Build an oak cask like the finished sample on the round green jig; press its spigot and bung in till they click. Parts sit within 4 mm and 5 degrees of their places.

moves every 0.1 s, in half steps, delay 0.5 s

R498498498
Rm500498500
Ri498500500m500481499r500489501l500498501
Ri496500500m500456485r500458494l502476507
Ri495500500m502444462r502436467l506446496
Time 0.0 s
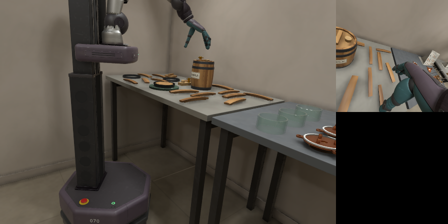C517 R537498556500600500600500499096t515488623i521606624m504606625r487607622l472604602e443391540

Rm502457456r503448447l507438468
Ri498500500m502481468r502476454l504461454
Rm501495486r501496475l502487462
Rm500499494r500500493l500501483
Rt500501500i499499500m500500495r500500497l501500495
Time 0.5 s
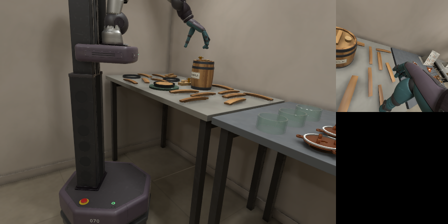C517 R537498556500600500600500499087t515488623i518605624m504574618r487579621l473591608e443391540

R497508504502490500500t500511501i499489501l501500498
R501520510502476500500t500512501r500500499
R502530514504466501500t500515501i500485501l500500499
R504534515504462501500t500513500i500489500
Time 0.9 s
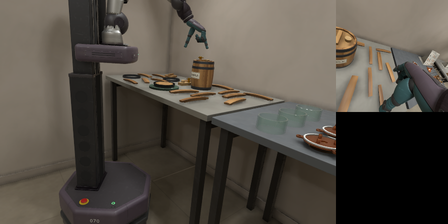C517 R537498556500600500600500499072t515488623i516605624m506543579r490540569l478539563e443391540

R504534515504460501500t500516501i501484501m500500499r500500498l500500498
R504534517504460501500t500505500i500496500m501500500r500501500l501500500e553512447
R504538519504454501500t500518498i501483498m500500499r500501499l500500499e564518430
R503546525506444501500t500497500i500504500m500500501r500500501l500500501e580532410
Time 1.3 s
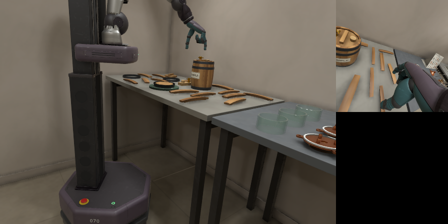C517 R537501557499600500600501508056t515498624i515595625m506544574r490540567l479539560e444391540

R506554529506434501500i500505500e595548389
R507560535508426501500
R509566538508418503500t500496500
R509572540507414505500
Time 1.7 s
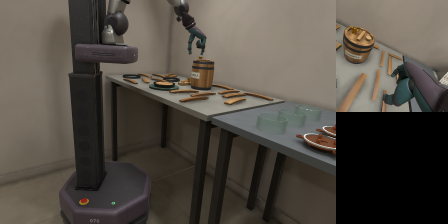C517 R538507561498600502595501531036t515512625i515581626m506544574r490540566l479539559e453392533

R509576541505412507500
R508576543503412506500
R508576543503414506500
R507576541501414506500
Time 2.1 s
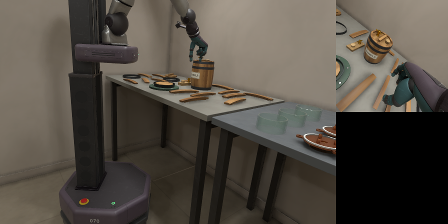C517 R540517566495600504574501567039t515510625i515584625m506544575r490540566l479539560e469400516

R507576541501416508500
R505578539499422508500
R505578535499432506500
R503574523499452504500
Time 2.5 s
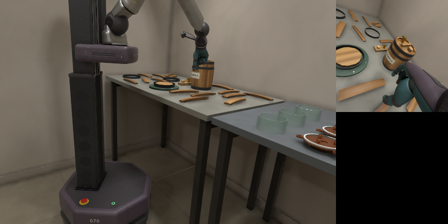C517 R542531574489599503528500596040t515510625i515585625m506544575r490540566l479539560e490418505

R500564512500474502500
R498542502500490500500
hold
hold
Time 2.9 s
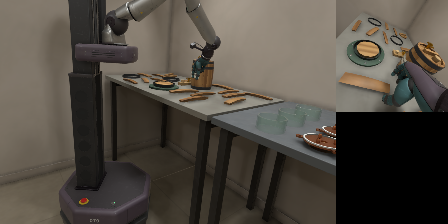C517 R543545581484599496477500597040t515510625i515585625m506544575r490540566l479539560e507437511

hold
hold
hold
hold
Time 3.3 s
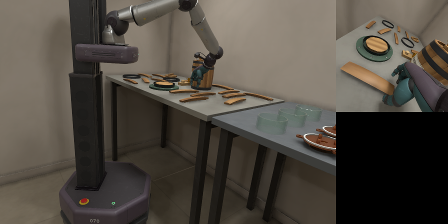C517 R544556584483598494461500592040t515510625i515585625m506544575r490540566l479539560e515450518

R498496498
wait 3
R500514500t500505500i500495500
R502530502
R502540502i500495500
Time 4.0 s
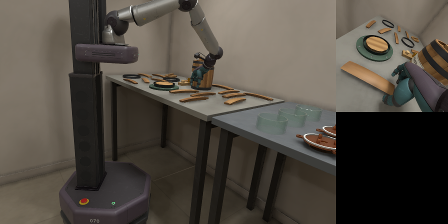C517 R544556584484598494461500592040t515510625i515585625m506544575r490540566l479539560e515450517

R500538502t500503500i500495500
R498526500t500503500i500495500
Rt500503500i500495500
Rt500504500i500495500
Rt500505500i500495500
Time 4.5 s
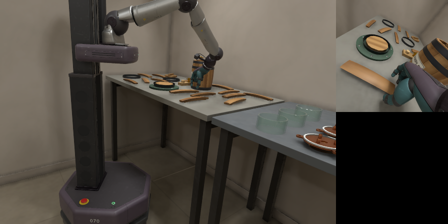C517 R544558584484598494461500592035t515513625i515581625m506544575r490540566l479539560e516452518

R498498498500498500500i500495500
Rt500505500i500495500
Rt500505500i500495500
R498494500t500503499i500497499m500500499
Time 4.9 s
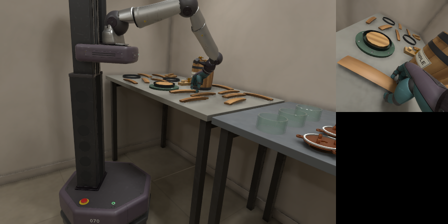C517 R544564584484598494461500592029t515516625i515576626m506544575r490540566l479539560e517456519

R496474499501500496500t500508498i501492498m500500498r500500498l500500498
R494450497503500492500t501513497i502487497m500500497r500500497l501500497e483452490
R493424495506500487500t501515497i502486497m500500497
R489410494506500485500i501485496m500500497r500500497l501501497
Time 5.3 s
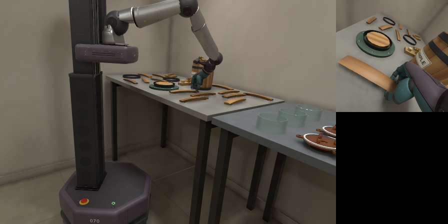C517 R544564584484598493461500592022t515520625i515571626m506544575r490540566l479539560e517456519

R485404492508500485500t501515497m500500497r500500497
R481402491508500483500m500500497l501500498
R475404489509500481500m500500497r500500497l500500498
R470406486509500479500
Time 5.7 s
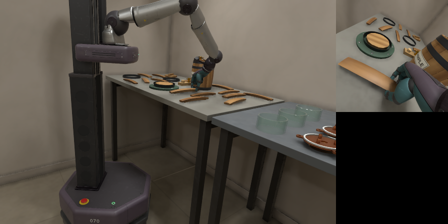C517 R544560584486599494461500592020t515522624i516569625m506544573r490540565l479539558e516452518

R458414482511500477500m500500497r500501497l500500498
R454422478511500475500
R460426481509500481500m500500497r500501498l500501498
R473424488506500489500
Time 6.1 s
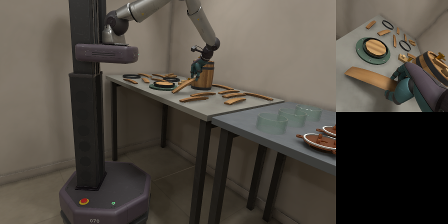C517 R542543583496600498461500592019t515522624i515568625m506544569r490540561l479540555e508437512

R488430496
R496440497m500501498r499501499l500501499
R498462498500500500500
hold
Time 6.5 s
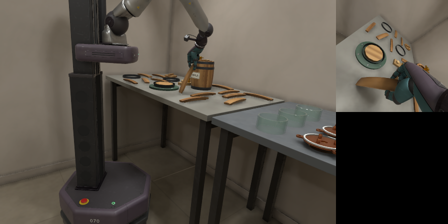C517 R536528581510599504461500592018t515523624i515568625m506544566r490540558l479540553e495423504

Rr500502499
hold
hold
hold
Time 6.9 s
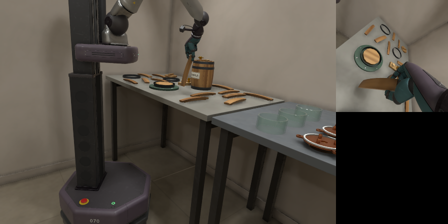C517 R534515579516599507461500592018t515523624i515568625m506544564r490541557l478541552e485415502

hold
R498500500
hold
hold
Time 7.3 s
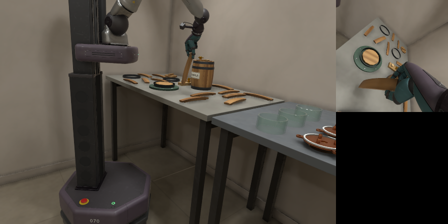C517 R534513579516599507461500592018t515523624i515568625m506545562r490543556l478541551e484414502

hold
R475498503503488496500t501516496i503484496
R450498510505472491500t501520494i504481494
R417498515510452485500t501521494i503480494
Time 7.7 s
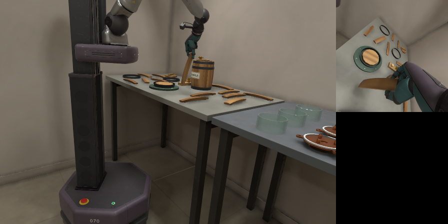C517 R534513579516599507461500592018t515523624i515568625m506545562r490543556l478541551e484414502

R396498521512440483500t501521494i503479494
R388498524514434484500
R390498524516434484500e497512477
R400498521518438488500
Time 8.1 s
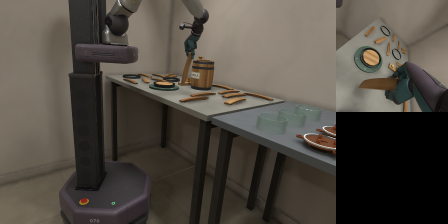C517 R532513580517598508457500590018t515524624i515568625m506545562r490543556l478541551e484415502

R411498519517444490500
R421498516515452494500
R431500515513460494500
R442504513511466495500
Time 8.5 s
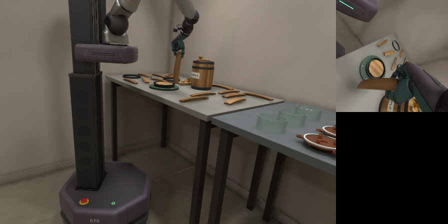C517 R514513585521595522428500569017t514524624i516568625m506545562r490543556l478541551e482415497

R454508510508472497500t503521494i502479493
R471514506506482499500
R484516502504490501500
R492512499
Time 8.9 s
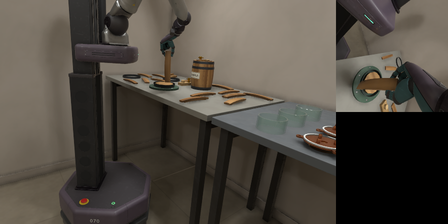C517 R498513589517591538409500541017t514524624i516568625m506545562r490543556l478541551e483419493

hold
hold
hold
R501502504500500502500
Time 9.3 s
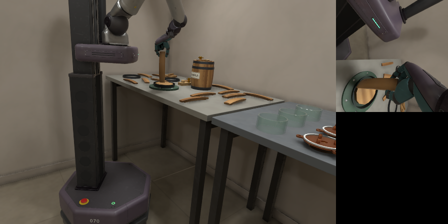C517 R491515591512588545403500526017t515524624i515568625m506545562r490543556l478541551e486422493

R505506509501502504500
R505506509
R503506504
R500510500
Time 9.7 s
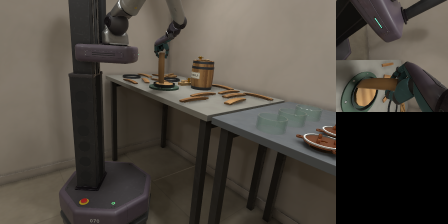C517 R491516591511588546403499525017t515524624i515568625m506545562r490543556l478541551e488424493

R498516498
hold
R496506499
hold
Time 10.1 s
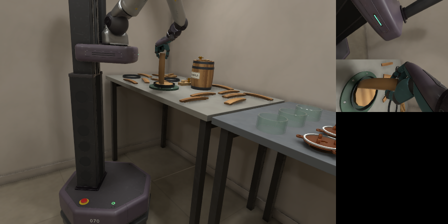C517 R491517593510588546403497526017t515524624i515568625m506545562r490543556l478541551e490425493

hold
hold
R498504498
R498510498
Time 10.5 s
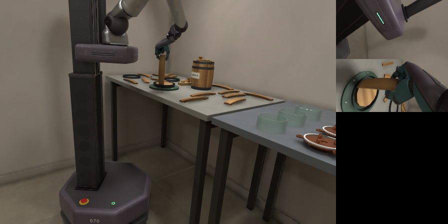C517 R492519593510588546403497526017t515524624i515568625m506545562r490543556l478541551e491427493

R498516498502500500500
R498516500
R498512500
R498508500
hold
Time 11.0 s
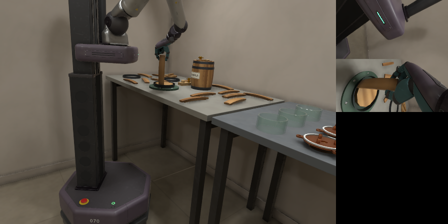C517 R491520593510588546403497526017t515524624i515568625m506545562r490543556l478541551e491427494

hold
R498500498
hold
hold
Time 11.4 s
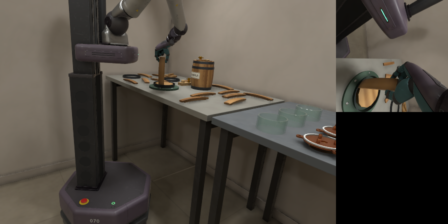C517 R491523593510588547403497526017t515524624i515568625m506545562r490543556l478541551e493429493

Rt501511498i501489497
R498494500t500499500i500499500
R498472500t500498500i500502500
R498446500t500496500i500504500e468468498
R496424503500502500500t500491500i500511500m500499503r500499502l500499501e456456496
R492420511502506498500t500487500i500515500m500499507r500500504l501497503e454456498
R487448537504518499500m500498507r500499505l501498505
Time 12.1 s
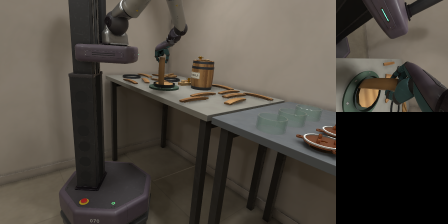C517 R491523592510588547403497526018t515524624i515568625m506545562r490543556l478541551e493429493

R479484566506534497500m500499507r500497505l501499503
R469518601509552495500t500498500m500500505r500497504l500500502
R460536624511562493500m500501504r500498503l500501503
R459542630511566493500r500500502
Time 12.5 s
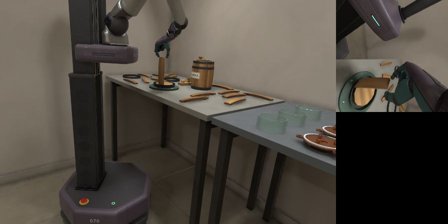C517 R491513593510588547404497527028t515517624i515575625m506544564r490543557l478541552e489425493

R459542626509564493500r500500502l500501503
R462538622505562495500r500500502l500500502e525474679
R464536620502562498500r500500502e517488692
R466538621500562500500e517514692
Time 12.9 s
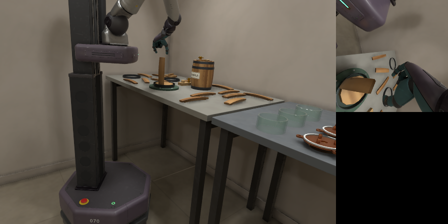C517 R488511606523586546412498548040t515509624i515584625m506543572r490540563l478539556e486419497

R466540623497564504500l501499500e509534693
R463542626495564505500e493546693
R462544634494568513500e477558689
R461546642493570521500e469574677
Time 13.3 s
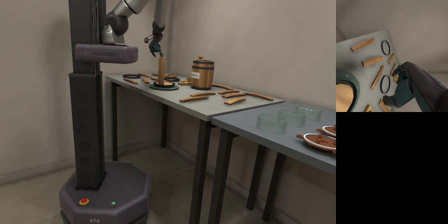C517 R483518629542583536437497578040t515509624i515584625m506544574r490540565l478540559e494415522

R463546646496574530500e467588661
R462546648500574534500e465600645
R465548647505574539500e463610628
R467550643512574544500
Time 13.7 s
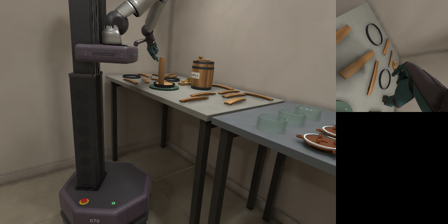C517 R478525652550585516472498596040t515509624i515584625m506544574r490540566l479539559e495419557

R470548639518572547500
R470548633526570548500
R473552626530566544500
R475558614533562539500
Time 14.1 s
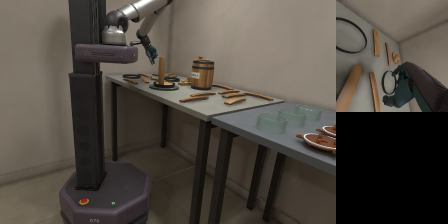C517 R471534677535594495518499598040t515509624i515584625m506544574r490540566l479539559e490433586

R481562584527548528500
R488564549518530515500
R495548522
R497526506
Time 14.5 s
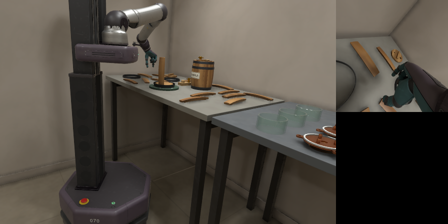C517 R465543703504600497559500581040t515509624i515585625m506544574r490540566l479539559e483453604

hold
hold
hold
R500516498t500505500i500495500
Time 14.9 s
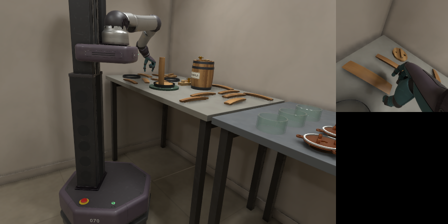C517 R461554717489599512578500562040t515509624i515585625m506544574r490540566l479539559e474468613

R504532499500500502500
R504544499i500495500
R502540500t500504500i500495500
R498526498i500495500
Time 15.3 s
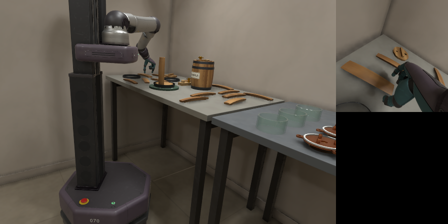C517 R461556718490599514579500562040t515509624i515585625m506544574r490540566l479539559e473470614

R498510498t500503500i500495500
Rt500504500i500495500
Rt500504500i500495500
Rt500504500i500495500
